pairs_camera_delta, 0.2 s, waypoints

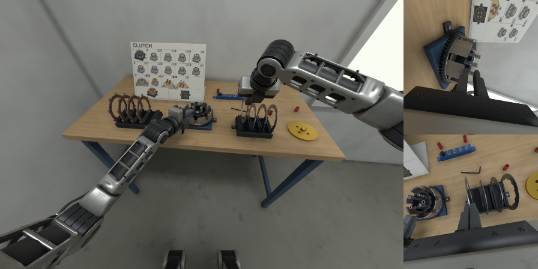R 178 -125 511, 5 22 97, 99 8 -7, 1. L -52 -93 597, 46 -44 77, 13 -82 -55, 13. Base. Head 0 47. Camera 1310, 0 -68 -73

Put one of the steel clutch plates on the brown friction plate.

R: position x=+0 y=+0 z=-1 rotation rx=+0.1 ry=+0.0 rz=+0.0 grip=-1 | L: position x=-7 y=+5 z=-15 rotation rx=+0.2 ry=+0.0 rz=-0.1 | base forward=+0 left=+0 turn_left=+0.0
